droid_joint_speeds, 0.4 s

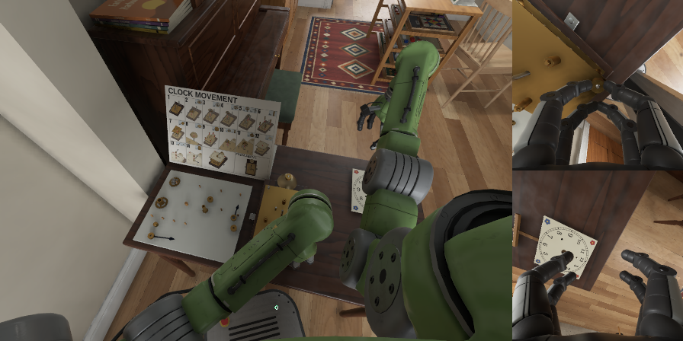R joints 35 24 67 21 58 -145 23, 520 -500 204, 0 0 -100, 100 0 0, 69, tips 18 -43 146, 18 43 147, -18 43 147, -18 -43 147. L joints -65 -32 95 44 52 -137 132, 240 -147 113, 0 0 -100, -96 -26 0, 13, tips 18 15 146, 18 -15 146, -18 -4 146, -18 5 146. Torso joints 690. Base. Camera 103 -18 745, 55 -12 -82, -21 -98 0

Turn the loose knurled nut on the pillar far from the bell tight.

[0.00, 0.00, 0.00, 0.00, 0.00, 0.00, 0.00, 0.45, 0.000, 0.000, 0.000, 0.000, 0.000, 0.000, 0.000, 0.000, 0.000, 0.000, 0.000, 0.000, 0.07, 0.25, -0.35, 0.22, 0.17, -0.25, -2.05, 1.00, 0.000, 0.000, 0.000, 0.000, 0.000, 0.000, 0.000, 0.000, 0.000, 0.000, 0.000, 0.000, 0.000, 0.000, 0.000, 0.000]
